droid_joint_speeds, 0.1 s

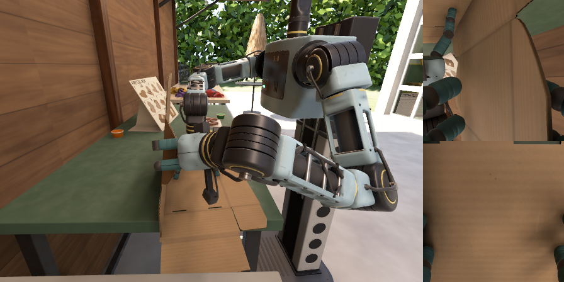R joints 80 -4 -100 80 82 -79 -97, 386 111 794, 0 0 -100, -100 -6 0, 112, tips 19 -66 131, 19 68 130, -19 66 131, -19 -66 131. L joints -8 30 32 116 96 -85 -154, 435 291 940, 49 -79 -38, 87 48 14, 48, tips 19 32 116, 19 -32 116, -19 -32 116, -19 33 116. Torso joints 637. Base. Camera 408 702 1122, -11 -93 -35, -99 11 1

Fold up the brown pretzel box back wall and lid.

[0.00, 0.00, 0.00, 0.00, 0.00, 0.00, 0.00, 0.00, 0.000, 0.000, 0.000, 0.000, -0.010, 0.006, 0.000, -0.009, 0.001, 0.000, 0.004, -0.011, 0.00, 0.00, 0.00, 0.00, 0.00, 0.00, 0.00, 0.58, 0.000, 0.000, 0.000, 0.000, 0.000, 0.000, 0.000, 0.000, 0.000, 0.000, 0.000, 0.000, 0.000, 0.000, 0.000, 0.00]
